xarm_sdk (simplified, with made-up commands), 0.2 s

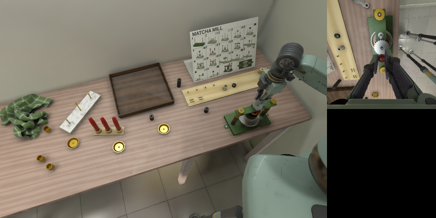R 560 33 206, -1 0 -100, -93 -36 1, 15. Base. Camera 30 364 941, 50 8 -86, 14 -99 -1
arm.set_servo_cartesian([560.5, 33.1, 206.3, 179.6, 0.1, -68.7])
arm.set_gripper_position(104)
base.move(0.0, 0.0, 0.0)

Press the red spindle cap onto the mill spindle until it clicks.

arm.set_servo_cartesian([562.8, 26.3, 197.7, 179.9, -0.3, -68.7])
arm.set_gripper_position(53)
base.move(0.0, 0.1, 0.0)
